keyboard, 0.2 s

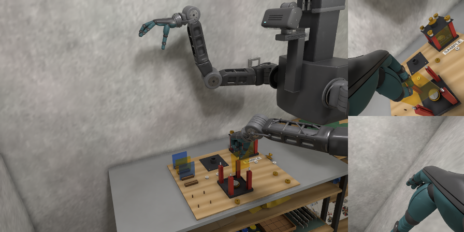R -113 121 1190, -58 81 -14, -78 -59 -19, 96, tips 15 -12 123, 21 106 124, 4 106 125, -13 107 122. L 227 605 924, -11 99 5, 29 8 -95, 0, tips 16 -38 124, 24 -51 125, 6 -51 125, -10 -43 55. Base. Camera 830, -4 39 92, 99 10 0

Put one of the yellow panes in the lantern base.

L> f9 j2
